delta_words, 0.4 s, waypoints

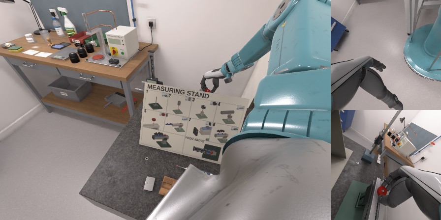R 223 471 619, 0 100 1, -71 0 71, 23, tips 13 27 124, 22 67 125, 4 64 124. L -198 896 -341, 35 88 -32, 66 -47 -59, 96, tips 15 12 123, 21 -106 124, 4 -106 125. Base. Head -48 45. Camera 1478, 0 71 71, 100 0 0

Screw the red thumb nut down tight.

R right 1 cw 36 close 15t503513497i499492498m500499500 L right 0 B500500500 E499501
